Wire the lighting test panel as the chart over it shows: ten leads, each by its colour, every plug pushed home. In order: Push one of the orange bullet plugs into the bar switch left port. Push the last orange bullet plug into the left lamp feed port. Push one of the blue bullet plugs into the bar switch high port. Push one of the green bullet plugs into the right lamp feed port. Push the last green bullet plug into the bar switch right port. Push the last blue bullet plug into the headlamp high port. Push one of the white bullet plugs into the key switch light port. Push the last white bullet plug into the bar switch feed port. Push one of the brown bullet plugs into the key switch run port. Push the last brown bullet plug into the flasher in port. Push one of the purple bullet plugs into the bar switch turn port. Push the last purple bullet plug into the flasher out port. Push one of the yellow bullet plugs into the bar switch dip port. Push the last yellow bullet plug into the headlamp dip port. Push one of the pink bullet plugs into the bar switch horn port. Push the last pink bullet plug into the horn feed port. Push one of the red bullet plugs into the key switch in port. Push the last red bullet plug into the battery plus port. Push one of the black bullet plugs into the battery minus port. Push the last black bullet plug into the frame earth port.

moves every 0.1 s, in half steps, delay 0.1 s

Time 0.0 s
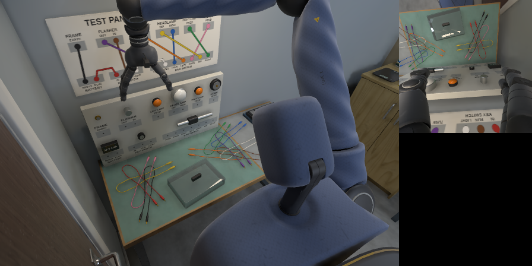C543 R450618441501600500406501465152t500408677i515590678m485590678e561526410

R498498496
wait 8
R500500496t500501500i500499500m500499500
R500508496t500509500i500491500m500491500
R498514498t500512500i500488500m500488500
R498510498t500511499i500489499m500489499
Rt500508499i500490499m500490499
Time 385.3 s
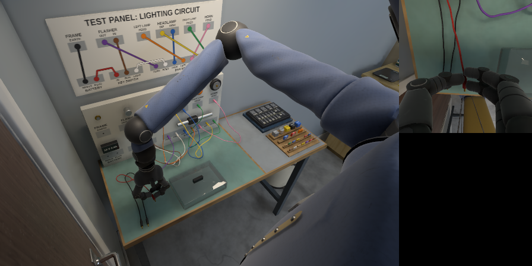C543 R453708383500600500591500542000t500486658i515506660m485512660e528568440

R474462507498572500500i500495497m500494497e504504502
R472472511498572498500t500507496i500495497
R468482515498574500500t500508496i500494497m500493497
R468494515498574500500i500494496
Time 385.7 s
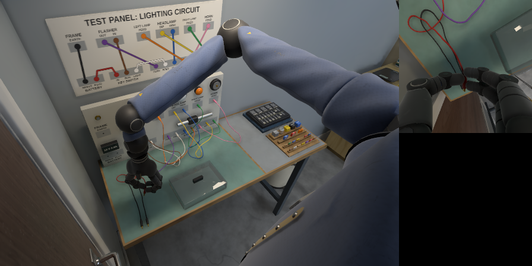C543 R447699386500600499598499480000t500487658i515505660m485511660e529569440

R467492521498572502500t500509495i500493496m500492496
R464494519498572502500
R466496519498574502500t500510494
R466494517498574502500i500492495m500491495e500522500
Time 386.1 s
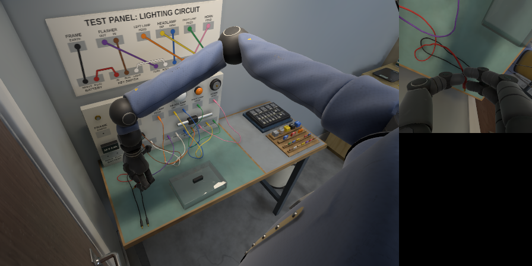C543 R440698390499600497576499435000t500487659i515505660m485511660e530574441

R466494517500572502500t500511494m500490495
R466494519500572504500t500511493i500491495
R467492521500574506500
R469500523500574506500t500512492i500491494m500489494
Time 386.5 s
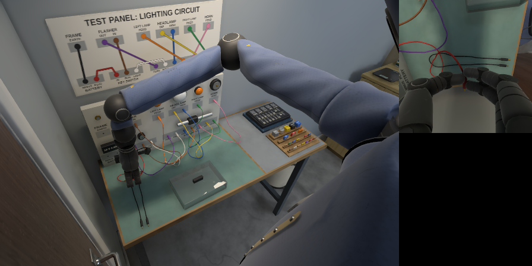C543 R432697395495600498522500402000t500487659i515505660m485511660e530580440

R467504527502572510500i500490494e500524498
R469510533506572512500t500513492m500488494
R469514537510572514500
R467516537512570516500t500514491i500489493e482512488
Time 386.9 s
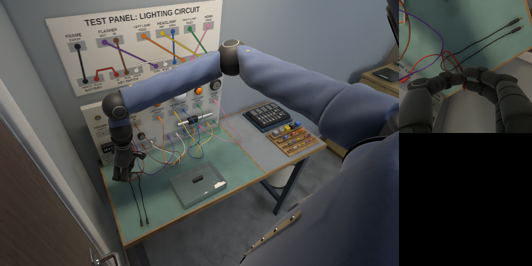C543 R424699403488599506466502406000t500487659i515504660m485511660e529586439

R467518539514568514500m500487493e465490481
R467520543518562512500t500515491e453500471
R465526547520554507500t500515490i500488492m500486492e445510463
R467534551522542505500e435496456
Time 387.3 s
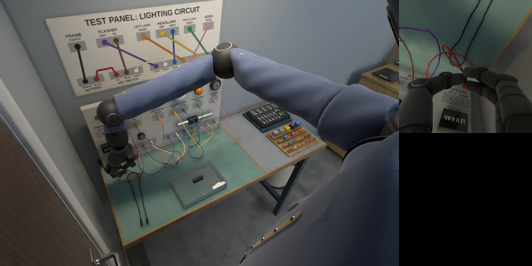C543 R418703412486597522428505430000t500487659i515504660m485511660e523585435

R469534557522530501500t500516489i500487492m500485492e433494452
R473528555520520499500e447512457
R479526547518512498500e459524463
R485520536514506498500t500518488i500486491m500484491e463518467
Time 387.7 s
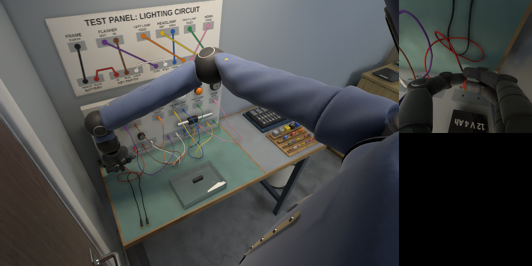C543 R411711425492592538413513452000t500487659i515504660m485511661e510585426

R489512522510504498500
R494504510t500519487m500483490
R498500502i500485490
Rt500517489i500487492m500485492
